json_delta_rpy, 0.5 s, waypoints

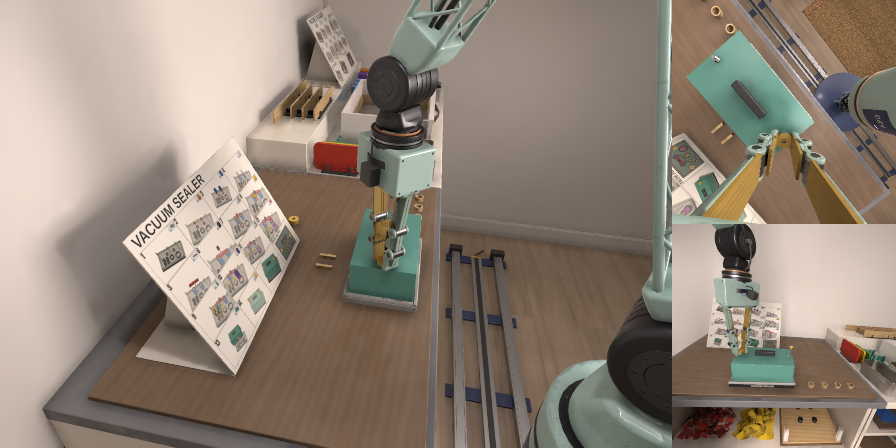R 433 -244 137, 0 1 -100, -69 72 1, 25. Base. Camera 383 480 674, 17 -82 -55, -98 -22 2

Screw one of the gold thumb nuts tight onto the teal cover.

{"arm": {"rotation": {"roll": -0.2, "pitch": 0.2, "yaw": -15.8}, "grip": 0.08}, "base": {"forward": 0.0, "left": 0.5, "turn_left": 0.0}}
